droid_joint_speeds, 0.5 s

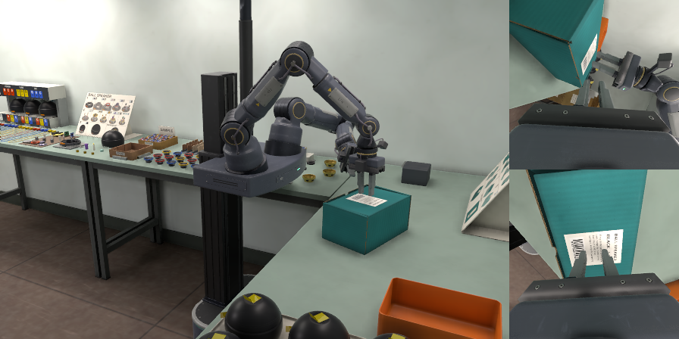R joints -21 47 -9 92 -20 45 -47, 512 -98 939, 6 -1 -100, 97 -25 6, 28. L joints 67 90 64 129 35 -12 -48, 423 16 964, 47 -86 -21, 28 -8 96, 16. Torso joints 575. Base. Camera 958 -1512 1475, -51 81 -30, 85 53 -1

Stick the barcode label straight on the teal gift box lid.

[-0.02, 0.06, -0.05, 0.08, 0.05, -0.12, -0.01, 0.74, 0.09, -0.13, 0.03, 0.08, 0.04, 0.07, 0.03, 0.27, 0.000, 0.000, 0.000, 0.000]
